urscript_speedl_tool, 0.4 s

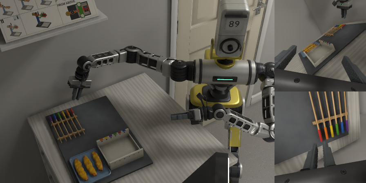R -374 1148 1386, -34 93 -17, -82 -38 -43, 13. L 125 1092 1154, -99 12 0, 7 64 77, 110. Base. Camera 1258, -3 63 78, 100 4 0

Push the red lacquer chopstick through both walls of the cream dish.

speedl(in_tool([0.002, 0.000, 0.108, 0.00, 0.00, 0.00]), a=5) # right
rq_move(224) # right
speedl(in_tool([0.000, 0.000, 0.000, 0.00, 0.00, 0.00]), a=5) # left
rq_move(0) # left
set_base([0.000, 0.000, 0.000])
